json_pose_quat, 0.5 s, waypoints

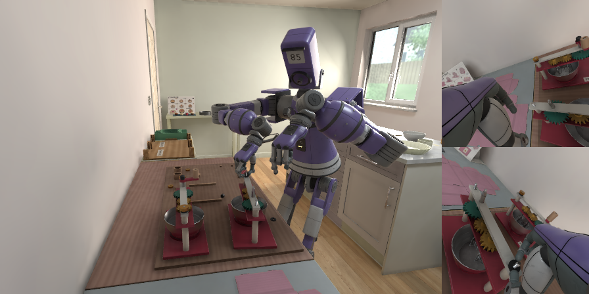R 470 13 156, 2 1 -100, 100 -3 2, 10, tips 17 29 107, 18 63 108, 6 45 65, -10 42 57. L 532 223 272, 0 0 -100, -100 0 0, 25, tips 15 -19 124, 15 -75 125, 6 -43 74, -10 -40 66. Base. Camera 1139 632 542, -63 -73 -28, -75 66 0
{"right": {"position": [0.470, 0.013, 0.156], "rotation": [0.003, 0.718, 0.696, 0.012], "gripper": 0.010, "thumb": [0.017, 0.029, 0.107], "index": [0.018, 0.063, 0.108], "middle": [0.006, 0.045, 0.065], "ring": [-0.010, 0.042, 0.057]}, "left": {"position": [0.532, 0.223, 0.272], "rotation": [0.000, 0.707, -0.707, 0.000], "gripper": 0.025, "thumb": [0.015, -0.019, 0.124], "index": [0.015, -0.075, 0.125], "middle": [0.006, -0.043, 0.074], "ring": [-0.010, -0.040, 0.066]}, "base": [0.000, 0.000, 0.000]}

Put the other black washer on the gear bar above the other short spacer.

{"right": {"position": [0.469, 0.013, 0.156], "gripper": 0.020, "thumb": [0.016, 0.023, 0.106], "index": [0.017, 0.070, 0.108], "middle": [0.006, 0.044, 0.072], "ring": [-0.010, 0.040, 0.065]}, "left": {"position": [0.532, 0.223, 0.273], "index": [0.015, -0.074, 0.125]}}
